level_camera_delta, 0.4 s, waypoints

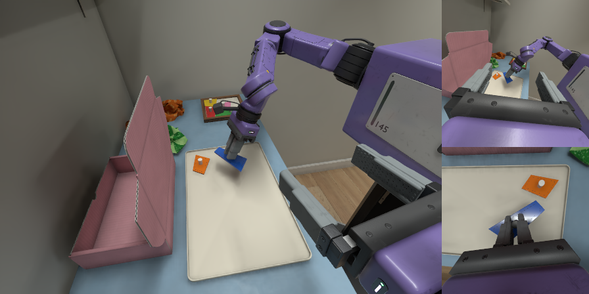R 7 422 468, -38 91 -15, -34 1 94, 14. L 116 182 162, -31 7 95, 95 -5 32, 94. Base. Camera 516, -4 65 76, 100 6 0

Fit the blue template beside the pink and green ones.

R513499661501532500486 L500500500 B500500500
